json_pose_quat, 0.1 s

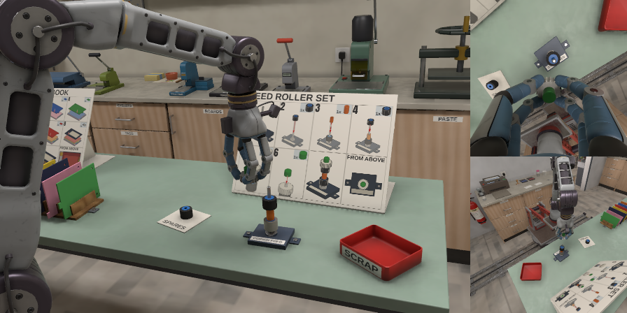R 732 -277 174, 0 -1 -100, -55 -84 1, 15, tips 20 -14 145, 18 17 146, -18 16 145, -18 -15 145. Camera -91 -617 552, 85 38 -35, 38 -92 -8
{"arm": {"position": [0.732, -0.277, 0.174], "rotation": [0.004, 0.958, -0.286, 0.002], "gripper": 0.015, "thumb": [0.020, -0.014, 0.145], "index": [0.018, 0.017, 0.146], "middle": [-0.018, 0.016, 0.145], "ring": [-0.018, -0.015, 0.145]}}

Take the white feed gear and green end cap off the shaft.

{"arm": {"position": [0.707, -0.248, 0.155], "rotation": [0.004, 0.960, -0.278, 0.001], "gripper": 0.000, "thumb": [0.018, 0.016, 0.127], "index": [0.020, -0.027, 0.117], "middle": [-0.016, -0.026, 0.117], "ring": [-0.016, 0.026, 0.118]}}
